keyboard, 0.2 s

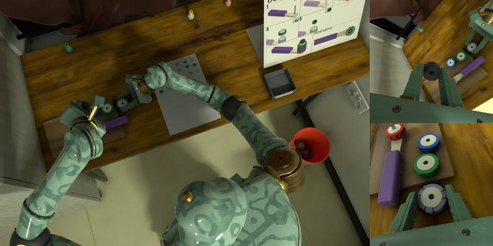R -239 1205 429, -73 61 -30, -37 1 93, 45. L -288 885 300, -27 70 66, 68 63 -39, 25. Base. Camera 1223, 0 96 28, 100 0 0

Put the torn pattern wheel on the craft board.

R> s1 z17 L> x11
